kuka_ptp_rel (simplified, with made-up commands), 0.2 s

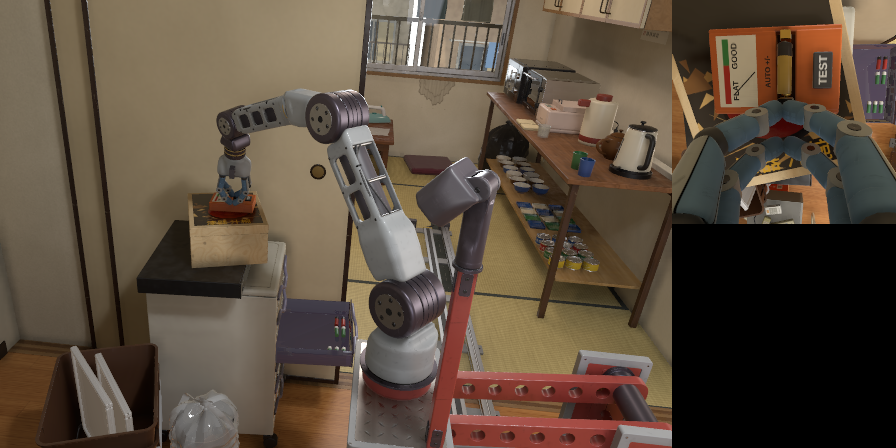R joints 40 30 81 -10 56 139, 812 -455 864, 10 -27 -96, -99 -11 -7, 0, tips 18 -7 146, 18 5 145, -18 5 146, -18 -7 146. Torso joints 168. Base. Camera 428 1014 1469, 5 -91 -41, -99 -8 7

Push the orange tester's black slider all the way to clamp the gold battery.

PTP_REL {A1 0.23, A2 0.39, A3 -0.59, A4 0.09, A5 0.16, A6 -0.30}
SET_middle({middle_x 0.0, middle_y 1.2, middle_z 0.0})
